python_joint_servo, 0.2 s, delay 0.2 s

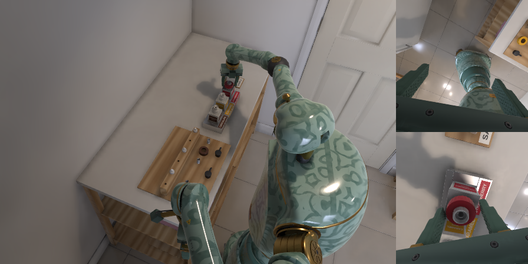R joints 43 86 -60 49 128 -83 62, 294 -748 120, 1 0 -100, -98 -20 -1, 59. L joints 142 53 -109 123 159 -112 103, 350 218 408, 0 0 -100, 0 -100 0, 110. Torso joints 348. Base. Camera 300 562 1292, 7 -63 -77, -99 -15 3
right.servo_j([0.751, 1.504, -1.050, 0.864, 2.230, -1.443, 1.079])
right.gripper.move(0.059)
left.servo_j([2.486, 0.918, -1.894, 2.154, 2.780, -1.949, 1.801])
left.gripper.move(0.110)
torso.move(0.348)
base.move(0.000, 0.000, 0.000)

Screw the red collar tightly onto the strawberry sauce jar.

right.servo_j([0.714, 1.495, -0.994, 0.852, 2.218, -1.459, 0.197])
